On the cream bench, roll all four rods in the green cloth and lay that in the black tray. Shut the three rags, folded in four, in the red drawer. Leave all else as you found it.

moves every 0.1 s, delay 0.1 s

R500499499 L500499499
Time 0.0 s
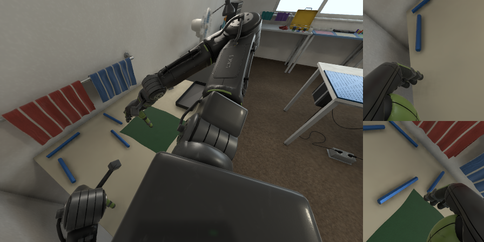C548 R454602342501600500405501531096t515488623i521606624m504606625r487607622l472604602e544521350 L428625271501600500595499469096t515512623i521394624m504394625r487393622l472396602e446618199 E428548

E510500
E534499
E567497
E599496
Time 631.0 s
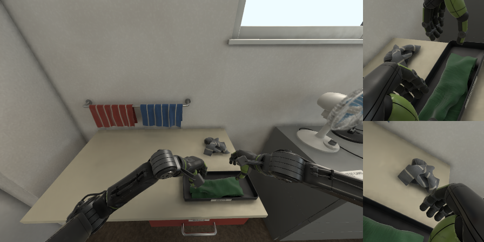C535 R559614327484599505504496600053t515512624i521582625m504578625r487578622l473583610e631565257 L519616315525596489439507421044t515482624i521424626m504424625r487423621l473421609e430612284 E500534

R492497517501504498500i500495500l500496500 L474491506493491492500
R491497519501505497500t500504500 L471490507493490491500
R490497521502505497500i500499500 L470490507493490490500
R490497521502504497500t500508500i500496500m500497500 L470492507494490490500
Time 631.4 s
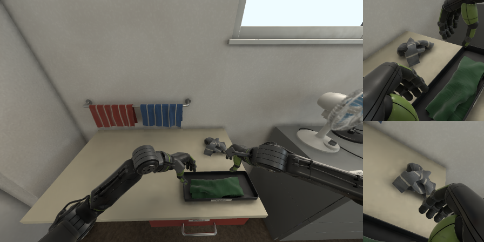C535 R556613335488599507510494599045t515516624i521577625m504577625r487577622l473579609e626568266 L509612318539591483452505413047t515484624i521422626m504423625r487422621l473420609e421612280 E500534

R491498520501504497500t500502500i500499500m500499500 L471495507494490490500
R490499520501505497500t500499500 L471497507495490489500
R490500520502505497500t500497500m500501500 L472498507496489489500
R489501520502504497500i500501500e482502522 L472500507496489489500
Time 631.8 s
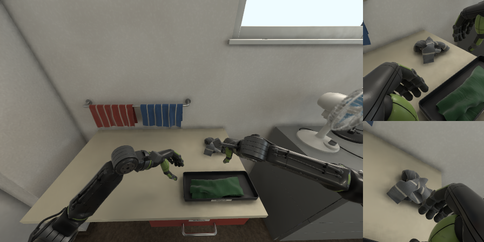C535 R552613345493599509516492598042t515519624i521575625m504575625r487577622l473579610e620571276 L497610322556581484467504406047t515484624i521422626m504423625r487422621l473420609e411614270 E500534

R490502520501504497500 L473500507496489489500
R490504519501504497500 L474501507497489489500
R490506518501504497500 L475501507497490489500
R490508518501504497500 L476501507497489489500
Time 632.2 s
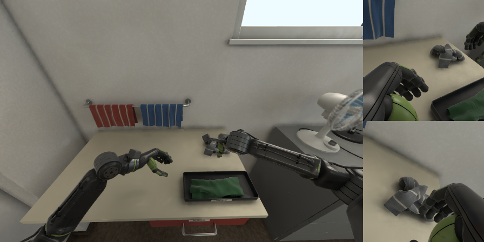C535 R548615354498599511522490597043t515518624i521576625m504576625r487577622l473579610e612573285 L486610326571570490483503401047t515484624i521422626m504423625r487422621l473420609e405616258 E500534

R490509518501504497500 L477500507498489489500
R490510517501504498500 L478501506499489489500
R492509514501503498500 L480501505499490490500
R493508512501503498500 L484500504499492492500
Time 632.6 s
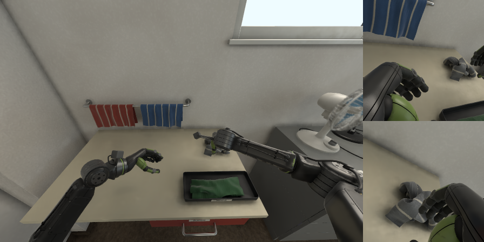C535 R544620362502599512527488595043t515518624i521576625m504576625r487577622l473579610e604576292 L476610329582557501500501400047t515484624i521422626m504423625r487422621l473420609e402618247 E500534

R495506509 L489500504500493494500
R496504506501501499500 L493500503500495496500
L496500501500498498500
R500500500 L499499499
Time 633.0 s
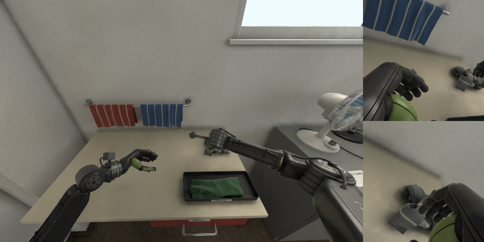C535 R542622366505599513529486595043t515518624i521576625m504576625r487577622l473579610e599578295 L472610332586550508509500400047t515484624i521422626m504423625r487422621l473420609e402619241 E500534

hold
hold
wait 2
L502499499
R501499499
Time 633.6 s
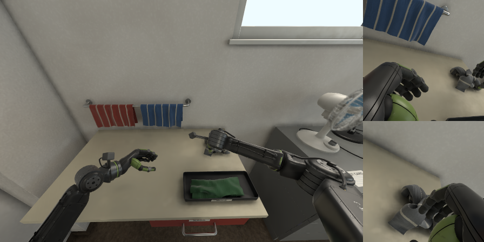C535 R542623366505599513529486595043t515518624i521576625m504576625r487577622l473579610e599578295 L472610331586550508509500400047t515484624i521422626m504423625r487422621l473420609e402619241 E500534

hold
hold
hold
R500501502499501501500
R501503506498502501500
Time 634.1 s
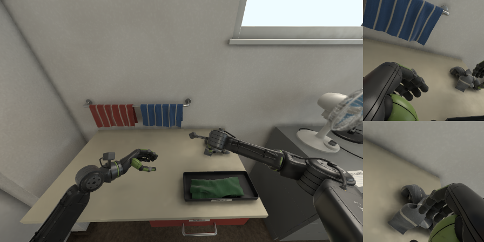C535 R542623366505599513529486595043t515518624i521576625m504576625r487577622l473579610e599578295 L472610331586550508509500400047t515484624i521422626m504423625r487422621l473420609e402620241 E500534

R501506509498503501500
R502509512498504501500
R502514512497504502500e490501506
R503517511496504502500
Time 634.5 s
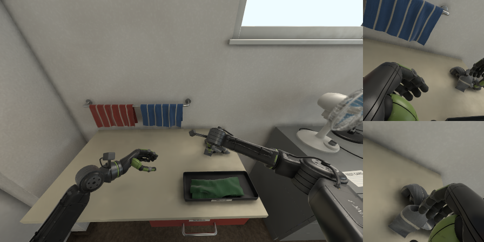C535 R543626370504599510534490594043t515518624i521576625m504576625r487577622l473579610e596579297 L472610331586550508509500400047t515484624i521422626m504423625r487422621l473420609e402620241 E500534

R502519508497504502500
R502521505498503501500
R502520502499502501500
R502517501499501500500
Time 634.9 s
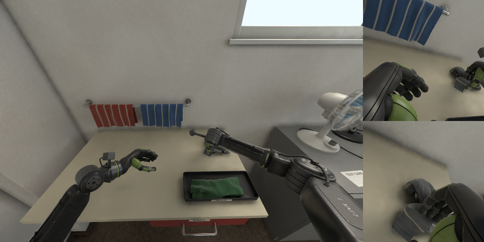C535 R543634374501600504539496592043t515518624i521576625m504576625r487577622l473579610e592581298 L472610331586550508509500400047t515484624i521422626m504423625r487422621l473420609e402620241 E500534

R501512500
R500508499
R500504499
hold
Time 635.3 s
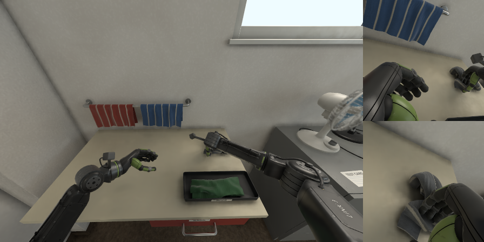C535 R544641374501600503540497592043t515518624i521576625m504576625r487577622l473579610e590584298 L472610331586550508509500400047t515484624i521422626m504423625r487422621l473420609e402620241 E500534

hold
hold
Rt500505500i500495500m500495500r500495500l500497500
hold
Rr500495500l500497500
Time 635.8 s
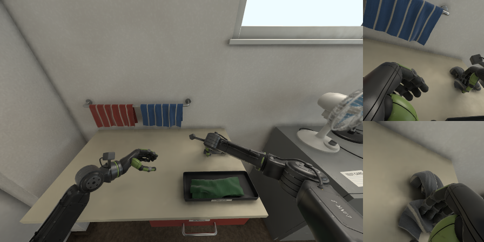C535 R544641374501600503540496592039t515520624i521574625m504574625r487574622l473577610e590584298 L472610331586550508509500400047t515484624i521422626m504423625r487422621l473420609e402620241 E500534

Rt500504500i500496500m500495500r500495500l500496500
Rt500504500i500496500m500495500r500495500
Ri500496500r500495500l500496500
Rt500504500i500496500m500495500r500495500l500496500
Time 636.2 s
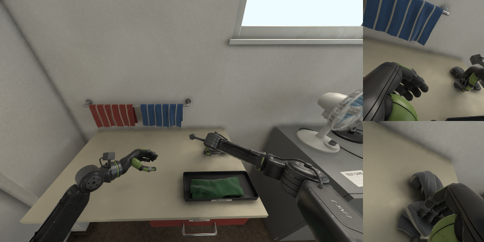C535 R544641374501600503540496592028t515525624i521568625m504567625r487568622l473573610e590584298 L472610331586550508509500400047t515484624i521422626m504423625r487422621l473420609e402620241 E500534

Rt500504500i500496500m500495500r500495500l500496500
Rt500504500i500496500m500495500r500495500l500495500
Rt500504500i500496500m500495500r500495500l500495500
Rt500504500i500496500m500495500r500495500l500494500
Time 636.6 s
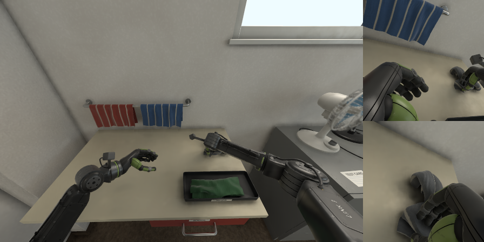C535 R544641374501600503540496592019t515529624i521564625m504562625r487562622l472568610e590584298 L472610331586550508509500400047t515484624i521422626m504423625r487422621l473420609e402620241 E500534

Rt500504500i500496500m500495500r500495500l500494500
Rt500504500i500495500m500495500r500495500l500494500
Rt499505500i500495500m500495500r500495500l500494500
Rt499505500i500495500m500495500r500495500l500494500
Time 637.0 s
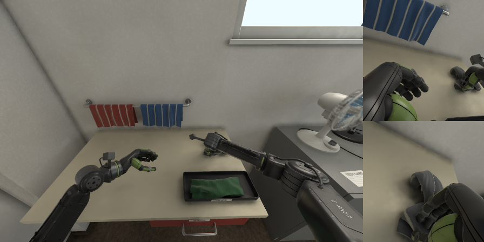C535 R544641374501600503540496592009t516533624i521559625m504556625r487556622l472560610e590584298 L472610331586550508509500400047t515484624i521422626m504423625r487422621l473420609e402620241 E500534

Rt499505500i500495500m500495500r500494500l500494500
Rt500505500i500495500m500494500r500494500l500494500
Rt500505500i500495500m500494500r500495500l501494500
Rt500506499i500494499l501495499
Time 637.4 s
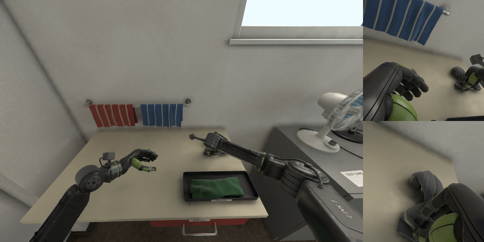C535 R544641374501600503540496592000t515537625i521554626m504551626r487549622l472553610e590584298 L472610331586550508509500400047t515484624i521422626m504423625r487422621l473420609e402620241 E500534

Rt500508499i500493498
Rt500510497i500495498m501496498
Rt502521492i499490496m501493496
Rt503530486i498484493m501491494
Rt503533484i498482492m501490494
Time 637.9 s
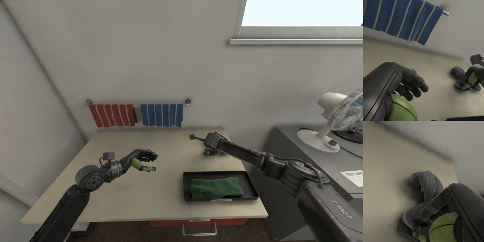C535 R544641374501600503540496592000t516538625i522552626m504549626r487547622l473549609e590584298 L472610331586550508509500400047t515484624i521422626m504423625r487422621l473420609e402620241 E500534

Rt503533485
Ri496482492
hold
hold
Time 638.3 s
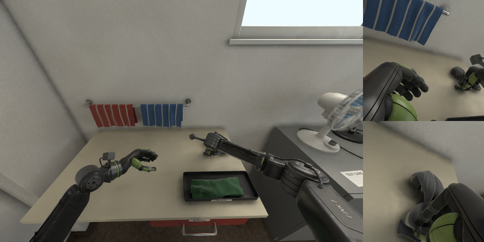C535 R544641374501600503540496592000t514539625i520553626m502548626r487547622l473549609e590584298 L472610331586550508509500400047t515484624i521422626m504423625r487422621l473420609e402620241 E500534

R500499498
hold
hold
R500499499
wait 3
R500499498
hold
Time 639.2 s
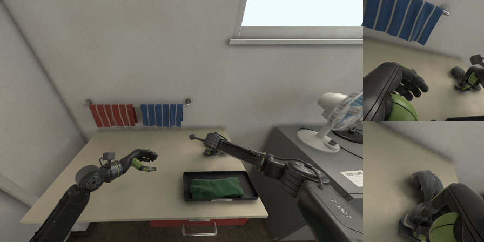C535 R544641374501600503540496592000t515539625i523552626m502548626r487547622l473549609e590584297 L472610331586550508509500400047t515484624i521422626m504423625r487422621l473420609e402620241 E500534

hold
hold
R500495499
R499490498502500500500
R498484497503499499500
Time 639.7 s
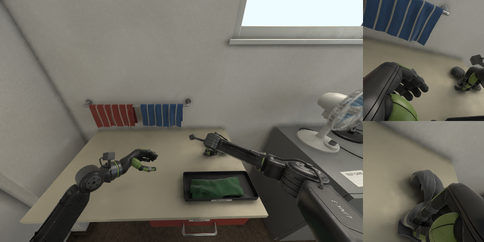C535 R544641373501600503540496592000t515539625i523552626m502548626r487547622l473549609e590584297 L472610331586550508509500400047t515484624i521422626m504423625r487422621l473420609e402620241 E500534

R498479496504498498500
R497475494505497498500e507490500
R496473492506497498500e508488500
R494473491506495498500 L501499499
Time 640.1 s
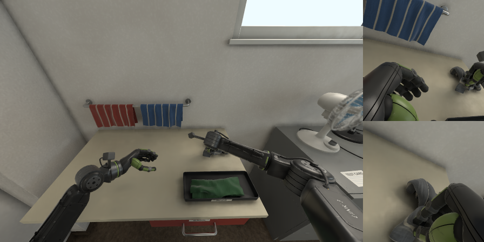C535 R543632372503600509537490592000t515539625i523553626m502548626r487547622l473549609e593581297 L472610331586550508509500400047t515484624i521422626m504423625r487422621l473420609e402620241 E500534

R493473491506495498500
R492476491506495498500
R493480491505495498500
R494485493503496499500m503490495
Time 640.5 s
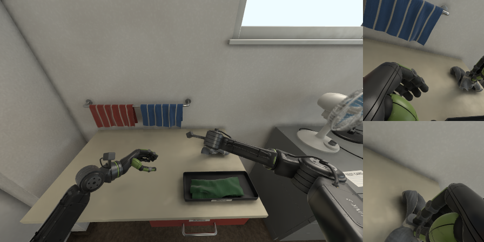C535 R539622369506598519530480593000t515539625i523553626m502549626r487547622l473549609e596578297 L472610331586550508509500400047t515484624i521422626m504423625r487422621l473420609e402620241 E500534

R496489495503497499500
R498494496
R500498498500499500500
hold
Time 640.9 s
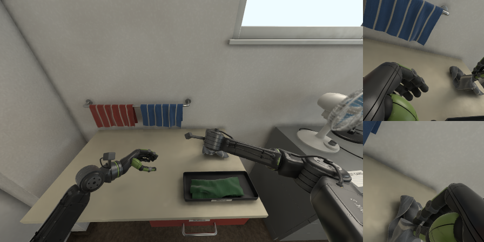C535 R538617367506597524525476594000t516539625i523553626m504550627r487547622l473549609e597577297 L472610331586550508509500400047t515484624i521422626m504423625r487422621l473420609e402620241 E500534

hold
hold
hold
hold
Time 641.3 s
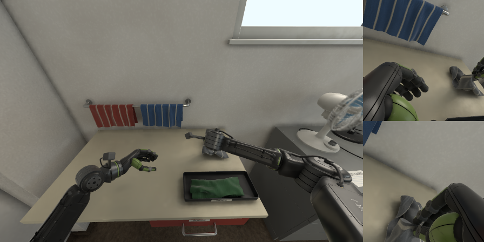C535 R538617367506597523525476594000t516539625i523553626m504550627r487547622l473549609e597577296 L472610331586550508509500400047t515484624i521422626m504423625r487422621l473420609e402620241 E500534

R500498499
R499493499501499500500
R498486499503497499500
R497478498505496499500
R496470498506494499500e504487501
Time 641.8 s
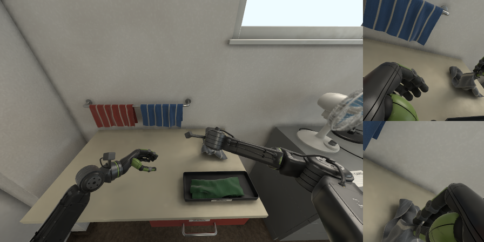C535 R537613367506596526522473594000t516539625i523553626m504550627r487547622l473549609e598576296 L472610331586550508509500400047t515484624i521422626m504423625r487422621l473420609e402620241 E500534

R494464498508493498500e506483501
R492461497509492498500
R491459496509492499500
R491459496509492499500
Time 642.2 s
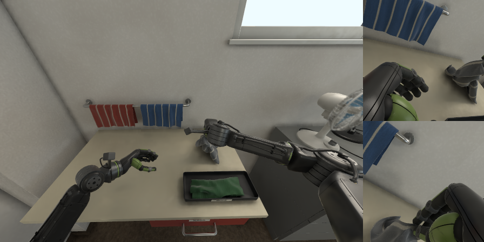C535 R534597367505592538511462592000t516539625i523553626m504550627r487547622l473549609e600570297 L472610331586550508509500400047t515484624i521422626m504423625r487422621l473420609e402620241 E500534

R489460495510492500500
R487461494510492500500e504487500
R486461494510492500500e502486501
R485462493511492500500e501488501
